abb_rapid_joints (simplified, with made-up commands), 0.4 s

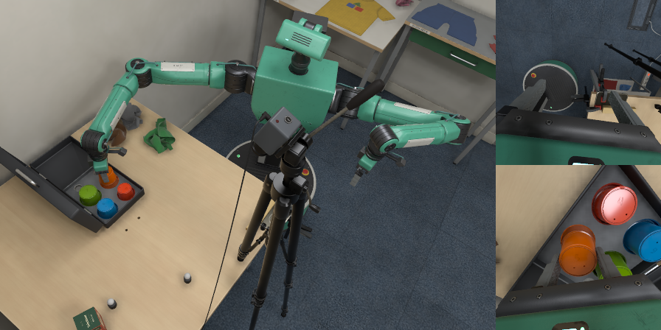R joints 92 76 -96 76 -89 87 -119, 554 -661 85, -1 0 -100, 88 47 -1, 59. L joints 131 68 -104 125 -63 101 -60, 408 318 291, -1 0 -100, 89 -46 0, 110. Torso joints 471. Base. Camera 1308 -42 1418, -58 -4 -81, -22 97 11
T_ROB_R: MoveAbsJ [92.3,76.4,-95.5,75.7,-89.0,87.3,-118.6], v10, fine, tool0;
T_ROB_R: g_MoveTo 58.8;
T_ROB_L: MoveAbsJ [131.4,68.3,-103.8,125.1,-63.1,101.4,-59.7], v10, fine, tool0;
T_ROB_L: g_MoveTo 110.0;
Set_torso [471.0];
Set_base [0.0,0.0,0.0];

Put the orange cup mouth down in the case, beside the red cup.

T_ROB_R: MoveAbsJ [91.3,76.5,-95.7,75.9,-89.0,86.0,-118.4], v30, fine, tool0;
T_ROB_R: g_MoveTo 56.9;
